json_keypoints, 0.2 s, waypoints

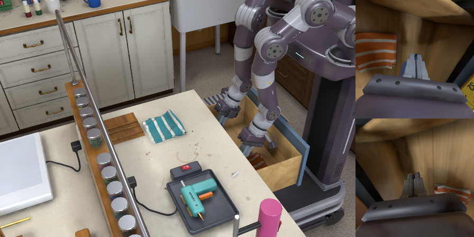R 398 -74 676, 48 0 -88, -88 -1 -48, 6. L 394 127 679, 48 2 -88, 88 1 48, 6. Base. Camera 964 1046 1780, -25 -72 -64, -93 37 -4
{"right": {"points": [340.5, -74.0, 780.9, 409.9, -74.2, 682.1, 387.0, -74.6, 669.5]}, "left": {"points": [336.7, 124.2, 784.0, 405.8, 126.8, 685.1, 383.0, 126.6, 672.6]}, "base": [0.0, 0.0, 0.000]}

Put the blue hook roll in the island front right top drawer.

{"right": {"points": [347.0, -70.0, 766.3, 416.4, -73.3, 667.7, 394.7, -73.7, 655.5]}, "left": {"points": [343.9, 121.4, 769.4, 413.2, 126.8, 670.7, 390.0, 126.7, 658.0]}}
